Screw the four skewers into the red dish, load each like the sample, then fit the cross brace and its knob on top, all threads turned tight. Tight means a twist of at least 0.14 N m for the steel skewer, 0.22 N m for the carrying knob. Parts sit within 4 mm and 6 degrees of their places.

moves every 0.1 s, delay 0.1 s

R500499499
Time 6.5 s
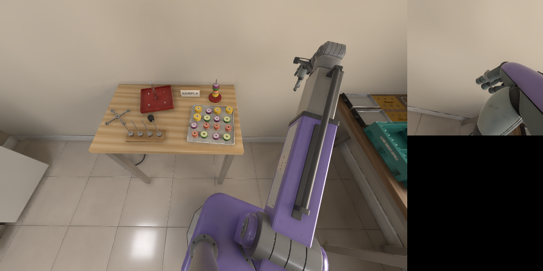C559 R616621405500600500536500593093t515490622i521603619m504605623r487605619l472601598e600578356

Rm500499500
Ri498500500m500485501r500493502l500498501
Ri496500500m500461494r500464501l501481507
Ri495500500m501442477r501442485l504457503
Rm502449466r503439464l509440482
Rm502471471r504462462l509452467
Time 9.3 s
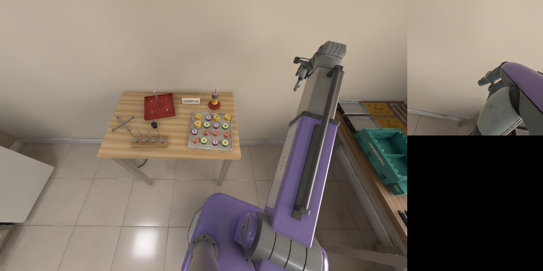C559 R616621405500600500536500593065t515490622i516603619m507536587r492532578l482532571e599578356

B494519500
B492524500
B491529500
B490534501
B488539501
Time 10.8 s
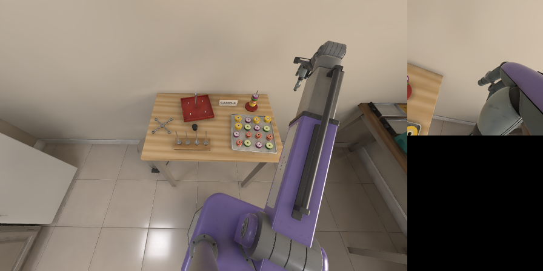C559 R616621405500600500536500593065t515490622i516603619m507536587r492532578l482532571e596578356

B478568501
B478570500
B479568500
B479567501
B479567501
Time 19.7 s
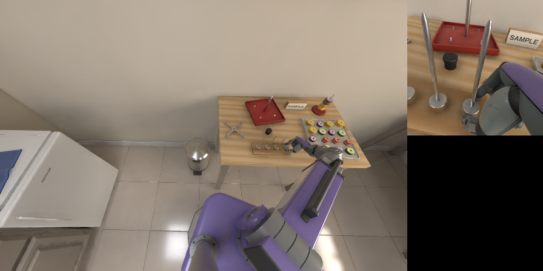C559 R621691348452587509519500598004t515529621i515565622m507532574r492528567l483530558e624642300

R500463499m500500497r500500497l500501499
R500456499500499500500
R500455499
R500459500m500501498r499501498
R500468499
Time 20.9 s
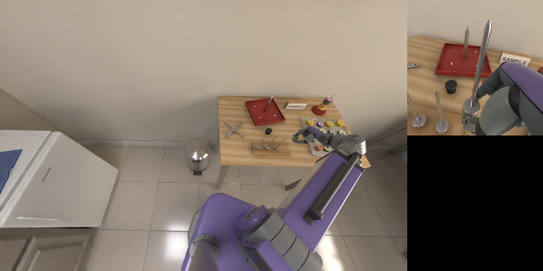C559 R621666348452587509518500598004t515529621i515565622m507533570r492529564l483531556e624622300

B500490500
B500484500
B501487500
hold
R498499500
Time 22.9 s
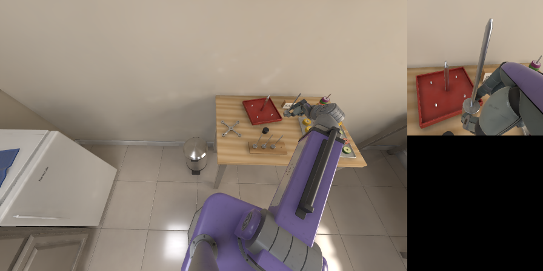C559 R607646380461588528560501580004t516529621i515565622m507533570r492529564l483531556e599606321

R481482542501521500500
R481485542501521500500
R480487543501521500500
R480490543501521500500
R480495543501521500500
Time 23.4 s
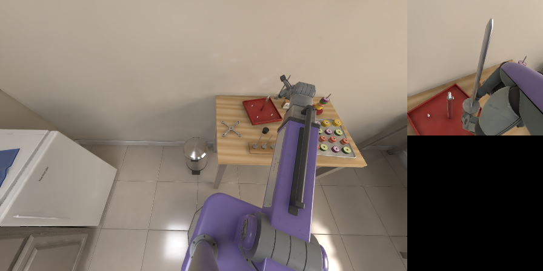C559 R598639402474588540584500554004t516529621i515565622m507533570r492529564l483531556e582600340

R480500542500522500500
R480507542500522500500
R481515541501521500500
R483527536501521500500
R486536530501521500500
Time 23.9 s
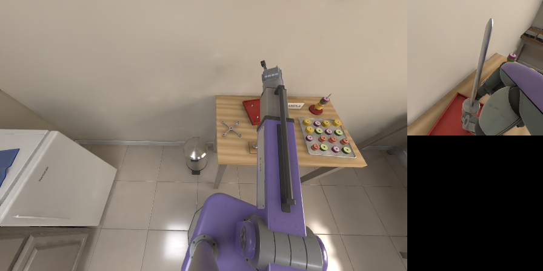C559 R588647424492588548598500518004t516529621i515565622m507533570r492529564l483531556e564604365

R489545523500521500500
R492551516500521500500t502522492
R494556510500521500500
R496557505500519500500
R498553502500516501500
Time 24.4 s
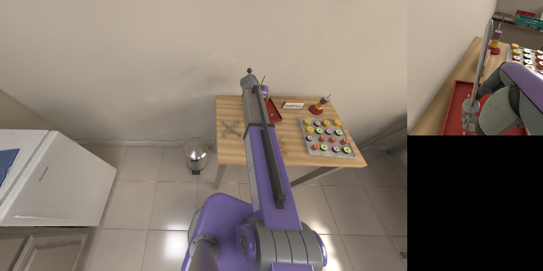C559 R585670431507587548599499487004t516529621i515565622m507533570r492529564l483531556e553626382

R499547500500513501500
R500536499500509500500
R500526499500505500500
R500513499
hold
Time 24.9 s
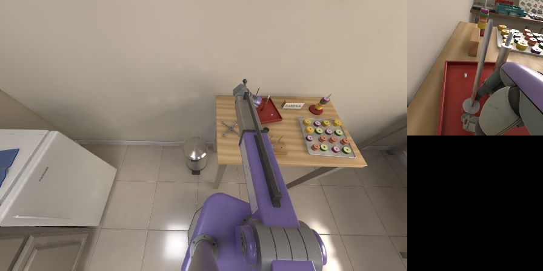C559 R585688431513587547596500473004t516529621i515565622m507533570r492529564l483531556e550641387

hold
R501498498
hold
hold
hold
R501498498
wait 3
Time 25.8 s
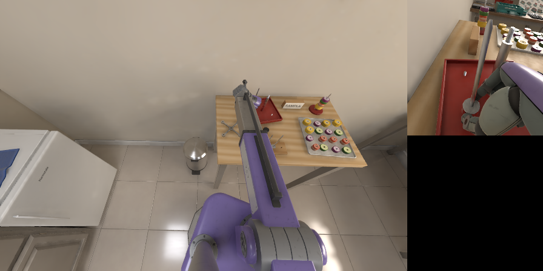C559 R585688431513587547596500473004t516529621i515565622m507533570r492529564l483531556e551641387

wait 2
R501500498
R501501498
R501503498
R500503499
R500504499
R500504499
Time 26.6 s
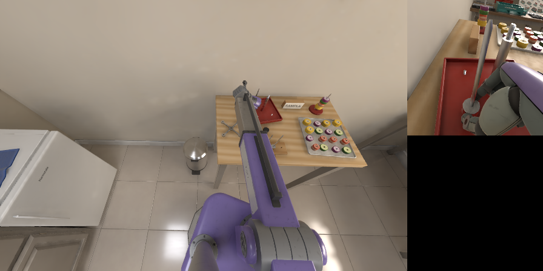C559 R585689431513587547596500473004t516529621i515565622m507533570r492529564l483531556e550643387

R501504498
R501503498
R501503499
hold
hold
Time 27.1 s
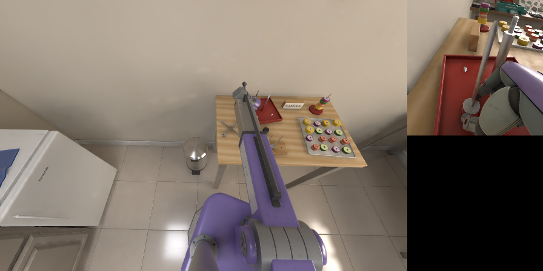C559 R585692431513587547596500473004t516529622i515565622m507533570r492529564l483531556e551645387

hold
Rt501517495i502483496r500500499
Rt500506499i501494499
R500497498t500499500i501500500r499500500
R499497500i500501500r499500500
R494499508r500500499
R489500512t501499500r500500499
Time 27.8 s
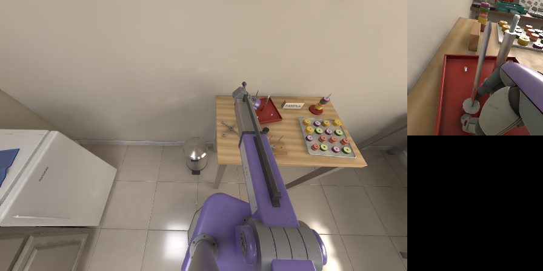C559 R584692432513587547596500473008t515528622i515570623m507533570r491529565l483531557e550644388

R486501497t500499500
R489500477i501492499
R505500471i502486499
R523499481i502485499
R528499506t500499500i501495499m500500503r500500502l500500502
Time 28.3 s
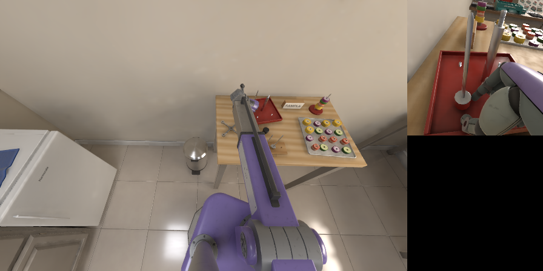C559 R587692426513587547596500473006t515527622i516564622m507533570r492529565l483531557e550645382

R518499525t500498500i499503500r500500503l500500508
R494499529m500502510l500500505
R478501518t509505500i499504501r500500503
R474500493t505505500m499502507r500501503l500501502
R483498472t501502500m499501505
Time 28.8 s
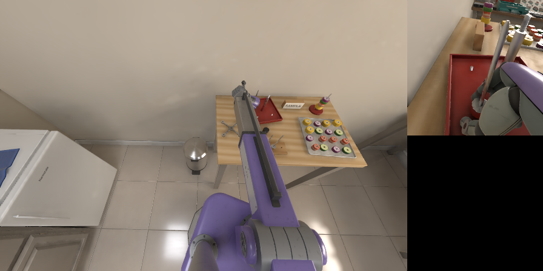C559 R582692434513587547596500473016t516525622i516578623m507534580r492529570l482531562e548645389

R504499468m500501503r500501503l500501502
R522498481t499500500i500489499r500501503l500501502
R529500506i500496500m500500502r500501504l500500505
R519499525i500501500m500501502r499501504l500500506
R495499528m500501502r499501503
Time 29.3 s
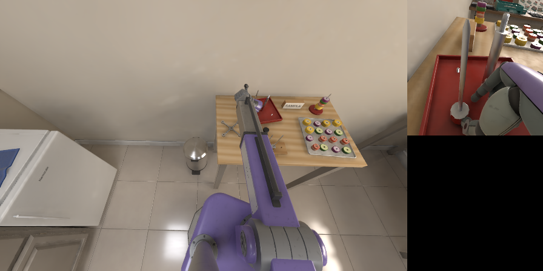C559 R588692430512587547596500474017t508519622i515568623m506535584r492531575l482532567e554644387

R478501518t508506500m500501502
R473500493t505506500
R483498472t501502500
R504499468t499500500
R523498480i500490499
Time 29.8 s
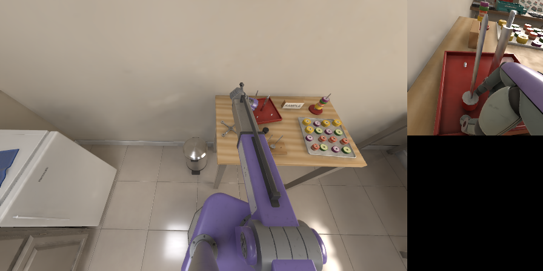C559 R583692426513587547596500473013t515526622i515571623m507536586r491531577l481532569e548645383

R528499506i500497500r500500501l501501501
R518499526m500500501
R494499529i500502500
R478501518t508506500l500500501
R473500493t505506499
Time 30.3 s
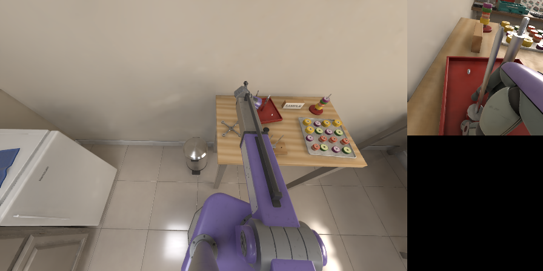C559 R585692434513587547596500473014t514524622i515570623m507536587r491531579l482532570e550645390

R483498472t501502500
R504499468i499492499
R523498480i500489499
R529499505i500496500
R518499525i500501500
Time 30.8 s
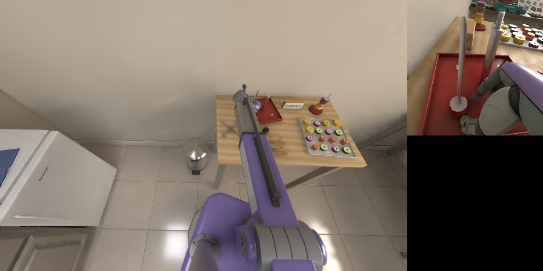C559 R588692429513587547596500474015t509522622i515568623m507536587r491531579l482532570e553645383

R494499529
R478501518t508506500
R474500493t505506499
R483499472t501501500
R504499468i499492500
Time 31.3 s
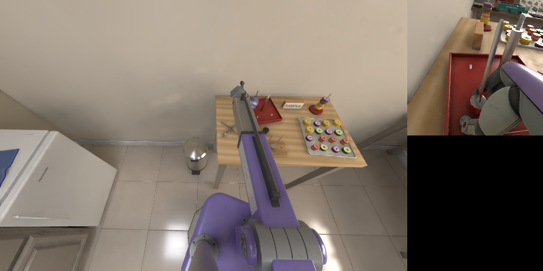C559 R581692430513587547596500473016t516526622i515577623m507536587r491531579l482532570e547645386

R523498481i500490499
R529499506t499500500i500497500
R518499525
R494499528i500502500
R478500518t508507499
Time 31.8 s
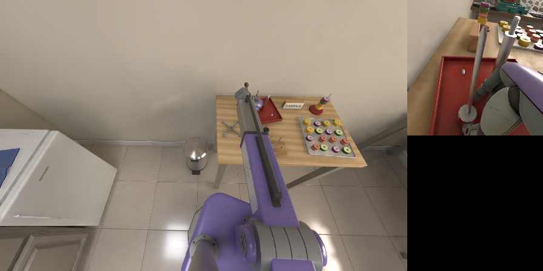C559 R588692433513587547596500473017t512521623i515569623m507536587r491531579l482532570e553645389

R474499492t505506499
R483498472t501502500
R504499468t499500500i499492499
R522499481t499499500i500490499
R529499506i500497500
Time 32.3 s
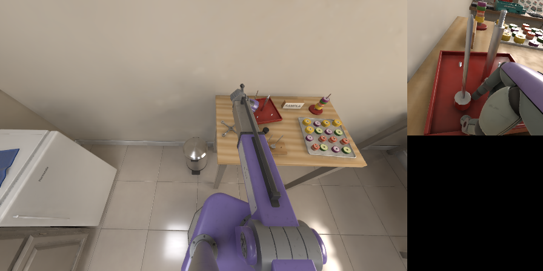C559 R587692426513587547596500473012t515525622i515568623m507536587r491531579l482532570e550645382

R518499525i500501500
R495499528
R478500518t508507500
R473499493t505506500
R483498472t501502500
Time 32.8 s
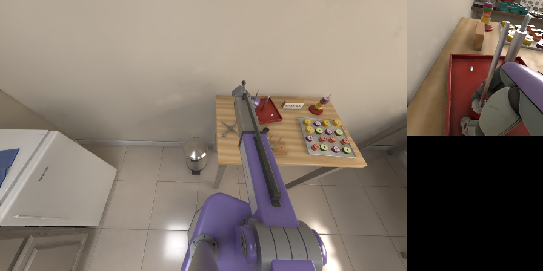C559 R582692434513587547596500473016t515525622i515577623m507536587r491531579l482532570e548645390

R504499468i500492500
R522498480t499499500i500490499
R529499506i500497500
R518499525
R495499528i500502500
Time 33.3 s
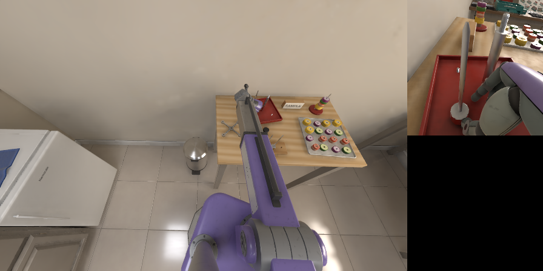C559 R588692432513587547596500474019t509518622i515569623m507536587r491531579l482532570e554645386

R477500518t508507500
R473499493t505506499
R483498472t501502500
R505499468i500492500
R523499480i500490499
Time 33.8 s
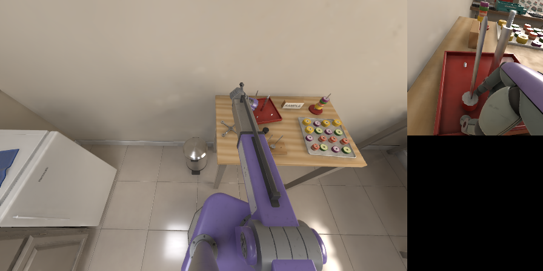C559 R583692426513587547596500473013t515525622i515571623m507536587r491531579l482532570e548645383

R529499506i500497500
R518499525
R494499529i500501500
R478500519t509507499i500501500
R477499500t505506499
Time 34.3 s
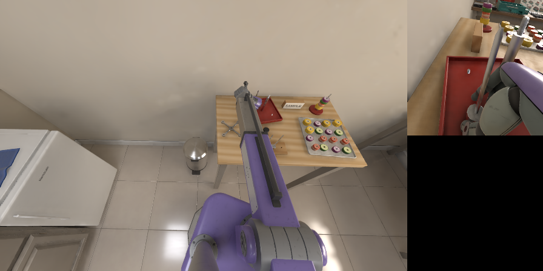C559 R583692435513587547596500473015t515525622i515573623m507536587r491531579l482532570e550645390

R488498486t501501500
R496499485i499494499
R497499491i499491499
Rt499500500i500490499
Ri501488499
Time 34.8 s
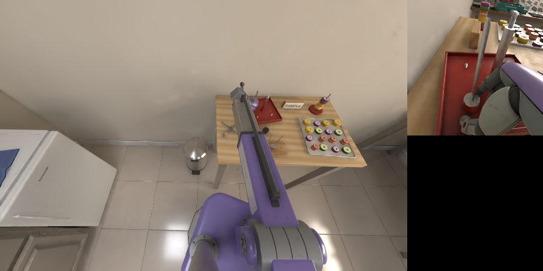C559 R582692431513587547596500473016t515525622i514577623m507536587r491531579l482532570e548645387

Ri501487499
R496498495i502486499
R492498488i502485499
R499498483i502485499
R517498484i502485499
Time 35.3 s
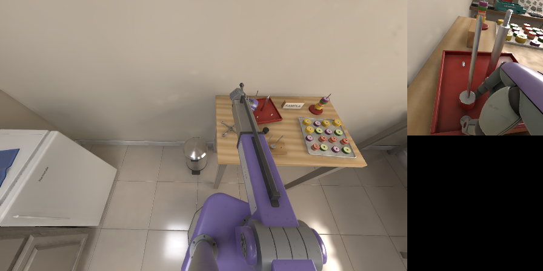C559 R582692427513587547596500473009t515526622i515565623m507536587r491531579l482532570e547645384

R528499497
R526499518i500504500
R506499529i499509501
R484499525t507504500i499509501
R474500505t508508499
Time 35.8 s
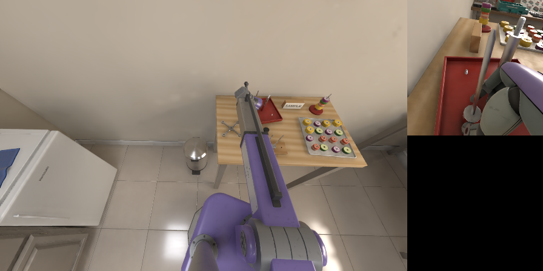C559 R584692435513587547596500473014t515524622i515569623m507536587r491531579l482532570e551645390

R476499480t503503499
R494499468t500501500
R514498472i499490499
R527498493t499499500i500493499
R526499517i500499500
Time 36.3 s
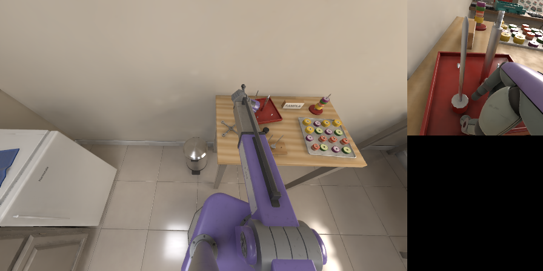C559 R587692427513587547596500473013t513524622i515568623m507536587r491531579l482532570e552645382

R506499529
R485500526
R474500506t507509500
R476499480t502503500
R494499468t500501500
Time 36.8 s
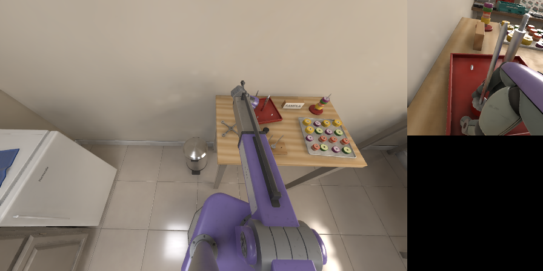C559 R582692432513587547596500473017t516526622i516579623m507536587r491531579l482532570e547645388

R514498472i499490499
R527498493i500493499
R526499517i500499500
R506499528
R484499525t507503500i500502500
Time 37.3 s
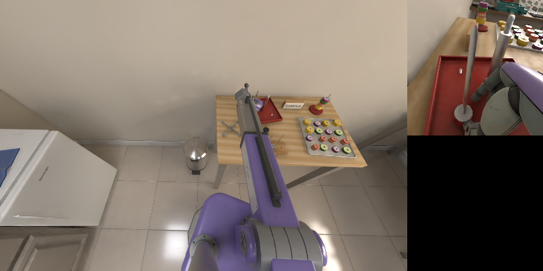C559 R588692431512588547596500474018t503520621i515569623m507536587r491531579l482532570e554644388

R474501508t514506501
R477500482
R494499468t501501500
R514498472t499500500i500490499
R525498489i500492499
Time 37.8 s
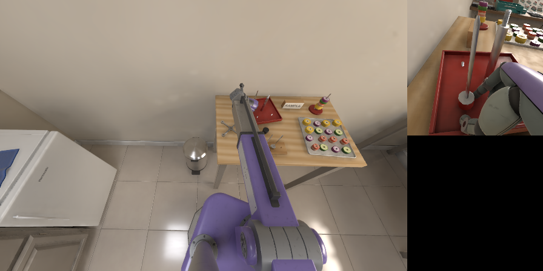C559 R585692426513587547596500473012t516525622i515570623m507536587r491531579l482532570e549645382

R520499508i500498500
R508499515i500501500
hold
Rt507503500i500501500
Rt511504500
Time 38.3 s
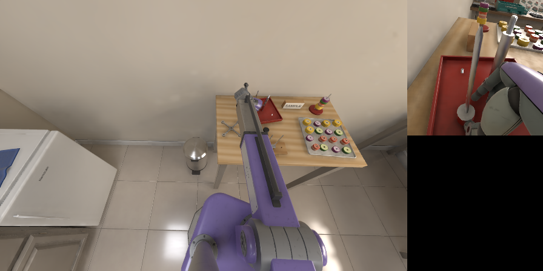C559 R588692430513588547596500474016t507522622i515570623m507536587r491531579l482532570e553645386

Rt512505500
R501500502t513505500
R496500503t515506500
R491500505t511504500i500499500
R492500504t507502500i500496500
Rt498501500i500496500
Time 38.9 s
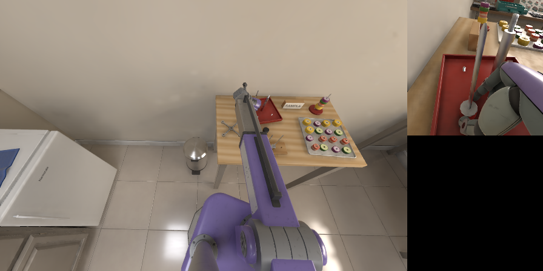C559 R585692431513587547596500473012t517525622i515568623m507536587r491531579l482532570e551645387

Rt497499500i500495500
Rt499504499r500500499
Rt501517495i503483496m500499497r500499496l501500498
Rt503531487i505469489m500498496l502499496
Rt505538481i508459481m500498496r500499496
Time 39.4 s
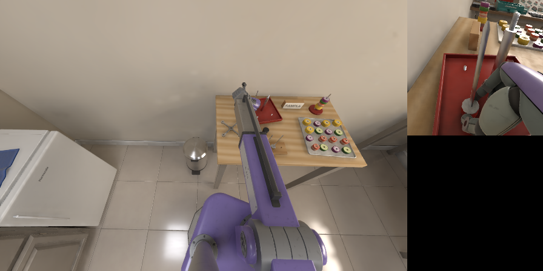C559 R585693431513587547596500473005t515529621i517564623m507535584r491531576l482532567e550645387

R500498499500501500500m500498496r500499496l502499496
R499497500500506500500i506459481m500498496r500499496l501499496
R499497499500511500500t506536481m500499496r500499496l501499496
R498497500500514500500m500499496r500499496l501500496
R499497499500515500500i508458480m500499496r500499496l501500496
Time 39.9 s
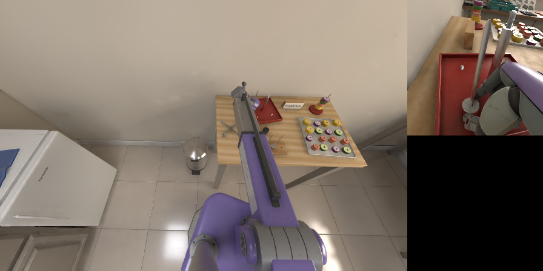C559 R585693431519588545592500462003t513531621i516565623m507533578r491529571l483530562e548645391

R499497499500516500500m500499496r500499496
R499498499500515500500t510534482m500499496r500499496l500500498
R499498499500510500500t511535481m500499496r500500496l500500498
hold
Ri507459481m500500497r500500497l500501499
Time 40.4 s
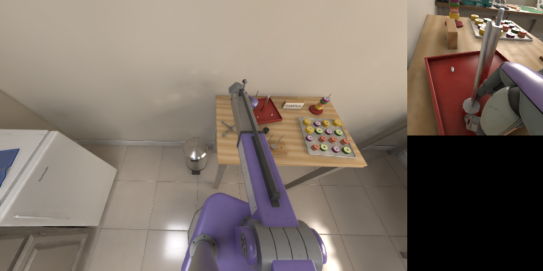C559 R585692431527587541584500445002t511531620i516565623m507531573r492528566l483530557e547645398

hold
Rt512535481m500501498r500500497
R500498498500503500500
R499498498500508500500
R499498499500509500500
R500498499500506500500
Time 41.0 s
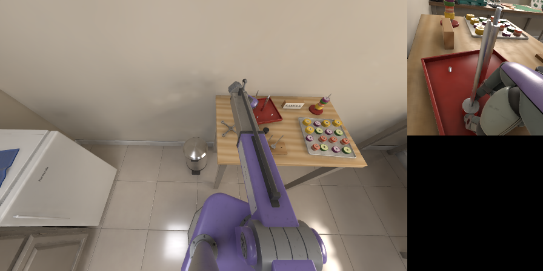C559 R585692431529588538580500439002t512531620i517565623m507532570r492528564l483531556e546645401

hold
Rt513535481i507459481
hold
Rt510527488i504468488
R500497498t503510497i501489498r500500499
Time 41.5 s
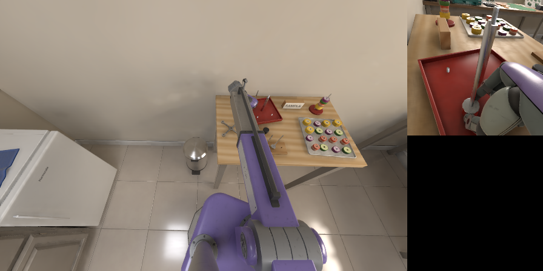C559 R585692431530588538579500438003t513531621i517565623m507532570r492528564l483531556e546645401

Rt499500500i500501500r500500501
R500496499t499500500r499500500
R500496499t500500499r500500499
Rt501500499i500501500r500500499
R500496498t501498499i500502500m500500501r501500500
R499487497500499500500t502493500i499506500m500500503r500500503l500500502
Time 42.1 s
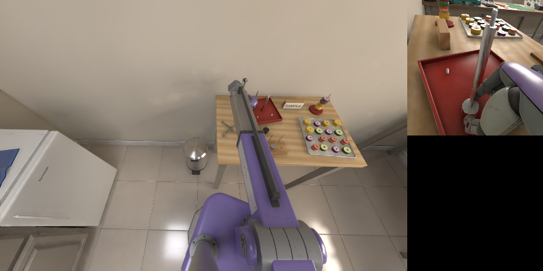C559 R585691431530588538578500438008t512527620i517568623m507532570r492528565l483531556e546645402

R498477495500497500500t503490501i499509500m500502506r500500505l500500508
R498464494500491500500t503494502i499506500m500501507r499502509l500500510
R499454492500486500500i499502500m500503511l500500505
R499451491501482500500r500501503l500500505
R500452490501480500500m500502505r500501503l500500504
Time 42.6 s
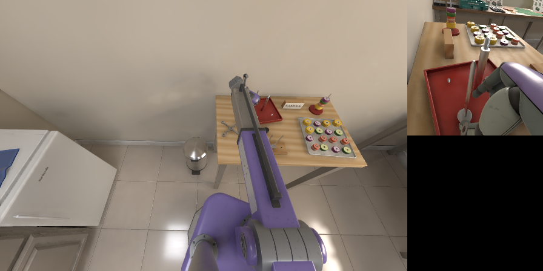C559 R583674428523588542588500452021t515519622i515576623m507535582r491530574l483531565e546629392

R501455490500479500500m499501503r500501503l500500504
R503457489500479500500
R505460488501479500500m500501502r500501501l500501502
R507464485501480500500m500500502
R510467482501480500500
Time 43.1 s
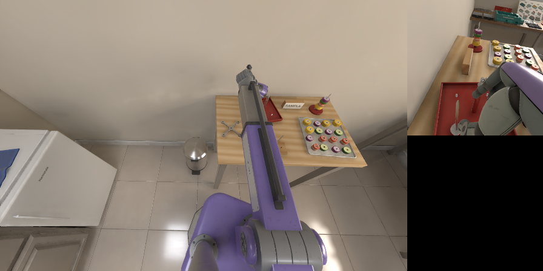C559 R584654424507588548599500485021t515520622i515575623m506536586r492531578l482531569e552612375

R512471479500480499500m500500501l500501502
R516477475500480500500
R517484472500480500500
R518492470501479500500
R518497469501479500500
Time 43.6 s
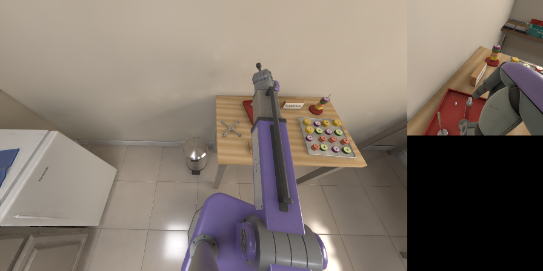C559 R590645412490588547598500520021t515520622i515575623m506536587r492532578l482532570e565605355

R518502469501480500500
R517505470500480500500
R516508471500480500500
R515510471500480500500
R514512471500480500500
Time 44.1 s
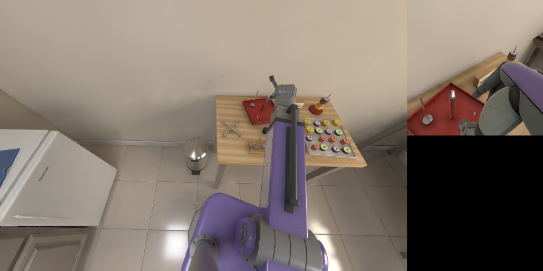C559 R597647399476587542587500549021t515520622i515575623m506536587r492532578l482532570e580607336

R513513471500479500500
R512513472500479500500
R512514472500479500500
R511515472499479500500
R510516472499479500500
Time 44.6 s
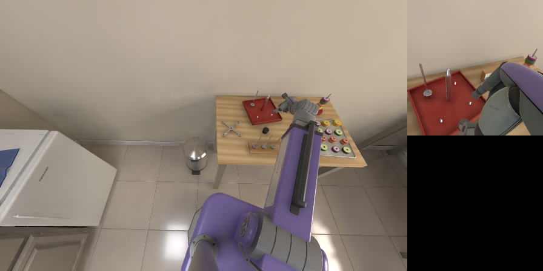C559 R602654385463587532565500576021t515520622i515575623m506536587r492532578l482532570e595613323

R510517472500479500500
R509519471500479500500
R509519471500480500500
R508520471500480500500
R508522470500479500500
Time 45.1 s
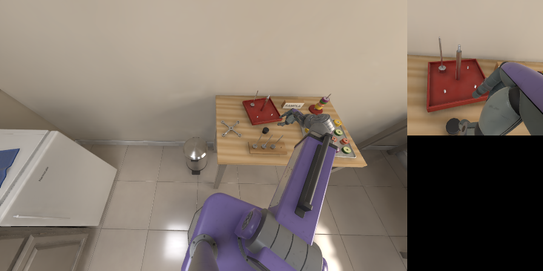C559 R607663371455587518535500594021t515520622i515575623m506536587r492532578l482532570e609621314

R506524469499479500500
R505527469499479500500
R503530469499479500500
R501533472500481500500
R498534477500483499500
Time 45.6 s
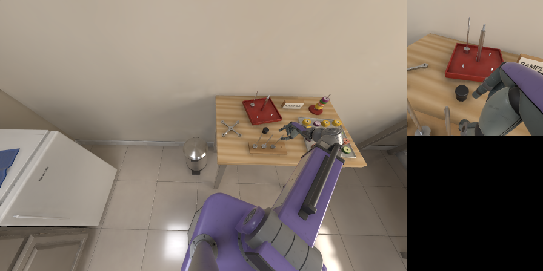C559 R609677356451587501501499600021t515520622i515575623m506536587r492532578l482532570e619632309

R496530485499486499500
R495523493499490500500
R497513498499495500500
hold
hold
